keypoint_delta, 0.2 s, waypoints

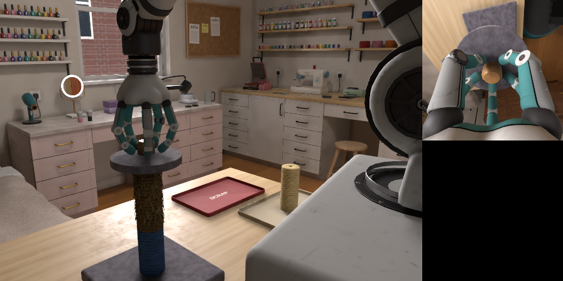R -138 191 714, -1 100 0, -35 0 -94, 47, tips 0 -32 146, 30 -10 146, 18 26 146, -19 25 147, -30 -9 147. Camera 519, 0 25 97, 100 1 0

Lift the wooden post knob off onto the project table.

R500501501525500482474499516t500500500i500500500m500500500r500500500l499500500
